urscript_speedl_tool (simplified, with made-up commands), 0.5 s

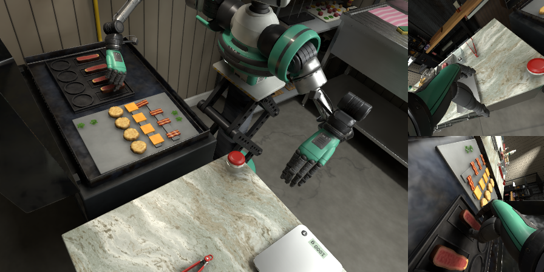R -262 803 996, -34 91 -24, 59 1 -80, 14, tips 15 28 124, 15 69 125, 7 44 67, -10 42 59, -22 40 54. L 362 654 533, 0 100 0, 76 0 65, 96, tips 15 12 123, 21 -106 124, 4 -106 125, -13 -107 122, -28 -104 102. Base. Camera 848, 10 72 69, 99 -14 0

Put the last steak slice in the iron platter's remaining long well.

right: speedl(in_tool([0.010, 0.000, 0.028, 0.00, 0.00, 0.00]), a=5)
right: rq_move(221)
right: set_thumb([0.000, -0.010, 0.002])
right: set_index([-0.001, 0.010, 0.002])
right: set_middle([0.000, 0.000, 0.000])
right: set_ring([0.000, 0.000, 0.000])
right: set_little([0.000, 0.000, 0.000])
left: speedl(in_tool([0.000, 0.000, 0.000, 0.00, 0.00, 0.00]), a=5)
left: rq_move(0)
left: set_thumb([0.000, 0.000, 0.000])
left: set_index([0.000, 0.000, 0.000])
left: set_middle([0.000, 0.000, 0.000])
left: set_ring([0.000, 0.000, 0.000])
left: set_little([0.000, 0.000, 0.000])
set_base([0.000, 0.000, 0.000])
